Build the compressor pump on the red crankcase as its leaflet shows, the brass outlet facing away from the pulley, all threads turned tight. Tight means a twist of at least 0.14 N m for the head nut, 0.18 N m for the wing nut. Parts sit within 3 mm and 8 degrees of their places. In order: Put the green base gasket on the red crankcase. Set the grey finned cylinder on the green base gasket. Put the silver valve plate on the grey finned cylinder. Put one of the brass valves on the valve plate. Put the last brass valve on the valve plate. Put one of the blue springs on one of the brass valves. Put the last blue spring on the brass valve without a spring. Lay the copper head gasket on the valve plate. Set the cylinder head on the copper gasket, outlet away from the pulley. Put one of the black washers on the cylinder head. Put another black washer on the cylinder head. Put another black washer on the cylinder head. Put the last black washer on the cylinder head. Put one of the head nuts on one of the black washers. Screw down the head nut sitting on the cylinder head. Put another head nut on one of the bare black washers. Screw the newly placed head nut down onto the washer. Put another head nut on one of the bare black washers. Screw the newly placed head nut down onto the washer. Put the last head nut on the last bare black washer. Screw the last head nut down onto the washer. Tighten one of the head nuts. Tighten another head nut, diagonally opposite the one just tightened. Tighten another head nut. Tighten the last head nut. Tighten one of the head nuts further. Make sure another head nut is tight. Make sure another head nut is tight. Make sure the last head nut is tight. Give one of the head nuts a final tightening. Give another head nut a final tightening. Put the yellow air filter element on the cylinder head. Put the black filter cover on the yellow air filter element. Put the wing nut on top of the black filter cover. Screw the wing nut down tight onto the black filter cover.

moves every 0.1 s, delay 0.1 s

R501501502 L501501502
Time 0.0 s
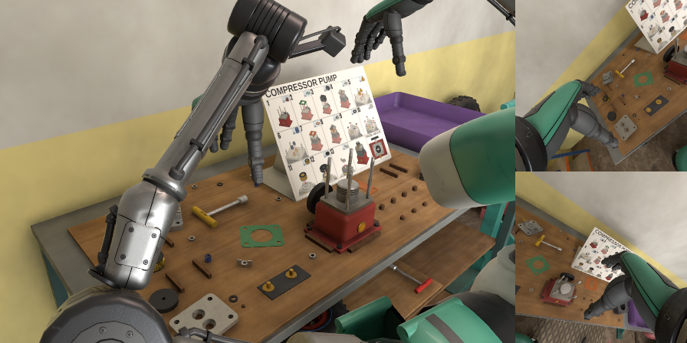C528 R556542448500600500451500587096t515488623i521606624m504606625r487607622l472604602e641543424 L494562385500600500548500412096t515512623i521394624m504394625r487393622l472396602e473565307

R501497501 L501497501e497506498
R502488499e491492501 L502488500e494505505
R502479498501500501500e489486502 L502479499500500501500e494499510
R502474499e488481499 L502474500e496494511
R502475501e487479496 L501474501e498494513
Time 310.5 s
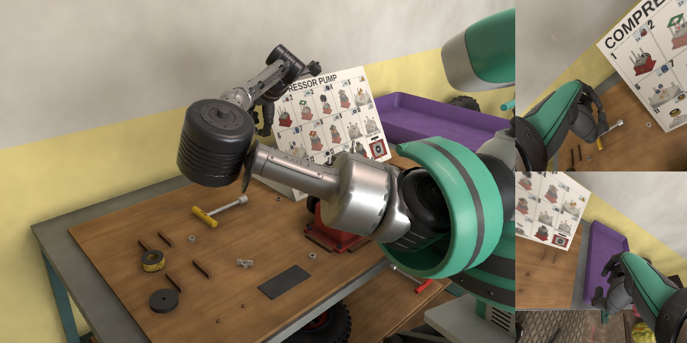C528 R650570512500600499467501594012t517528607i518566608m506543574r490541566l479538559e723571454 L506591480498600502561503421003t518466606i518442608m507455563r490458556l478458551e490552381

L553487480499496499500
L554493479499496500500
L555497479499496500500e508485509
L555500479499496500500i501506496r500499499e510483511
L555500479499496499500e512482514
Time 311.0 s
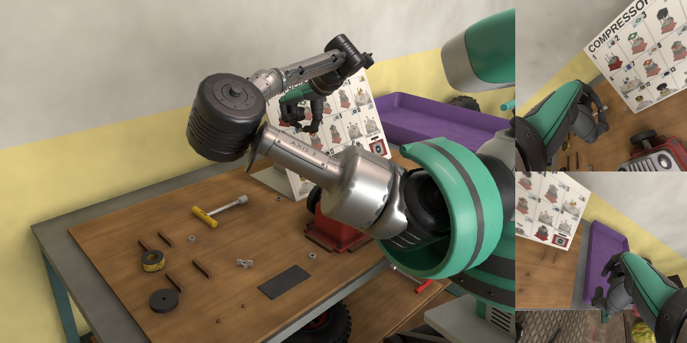C528 R650570512500600499467501594012t517528607i518566608m506543574r490541566l479538559e723571454 L532587470498600502567503426003t518466606i518442608m507455563r490457556l478458551e494544387

L554501479500496499500
L549502481500496499500
L540506484499497500500
L525510491499498500500
L512512496
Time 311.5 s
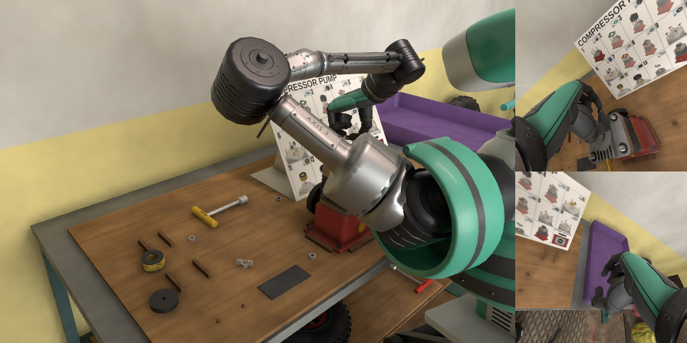C528 R650570512500600499467501594012t517528607i518566608m506543574r490541566l479538559e723571454 L552589461498600501571503430003t518466606i518442608m507455563r490457556l478458551e502536396

L504509499
hold
hold
hold
hold
hold
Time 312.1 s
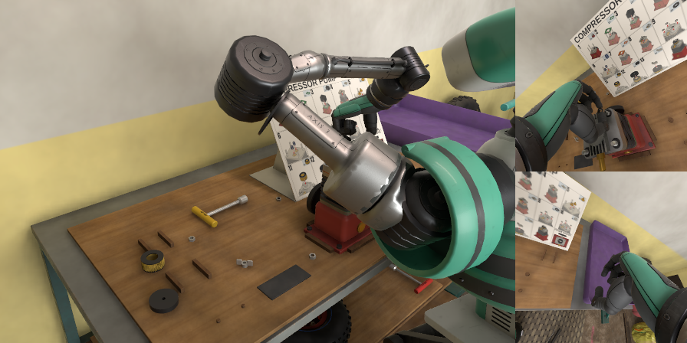C528 R650570512500600499467501594012t517528607i518566608m506543574r490541566l479538559e723571454 L553591461498600501571502430003t518466606i518442608m507455563r490457556l478458551e502536397

hold
hold
hold
L502501500
hold
L501501500
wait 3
L502501500
L503503500
L503505500
L503507500
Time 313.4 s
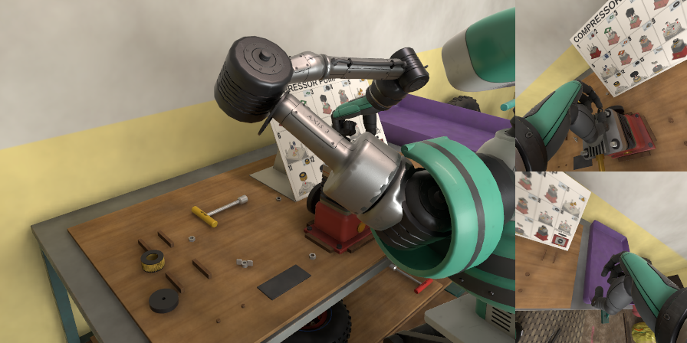C528 R650570512500600499467501594012t517528607i518566608m506543574r490541566l479538559e723571454 L553592461498600501571502430003t518466606i518442608m507455563r490457556l478458551e502536398

L502507500
L502506500
L502506499t500496498
L502507500e495504494
L501505500
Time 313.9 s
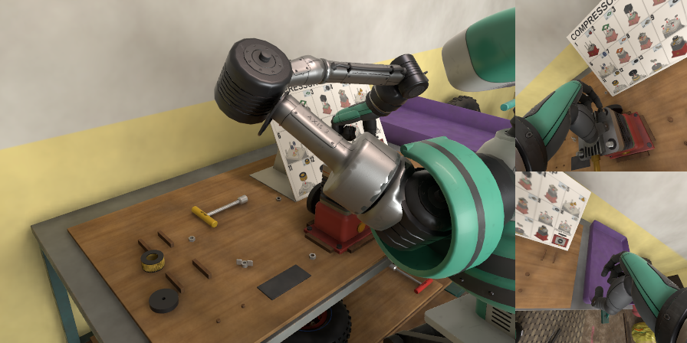C528 R650570512500600499467501594012t517528607i518566608m506543574r490541566l479538559e723571454 L553595461498600501571502430003t518466606i518442608m507455563r490457556l478458551e502537399

hold
L502500500
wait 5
Lt500497499i501504498
L501500500t500499500i500501500
Lt500501500i500499500
Lt500502500i500498500
Lt500502500i500498499
